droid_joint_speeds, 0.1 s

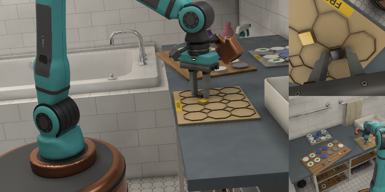R joints 46 5 114 0 62 -73, 477 -430 24, 0 0 -100, -46 89 0, 34. Camera 16 -1504 415, 24 92 -32, 95 -29 -9

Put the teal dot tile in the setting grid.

[-0.15, -0.15, 0.01, 0.00, 0.14, 0.15, 0.69]
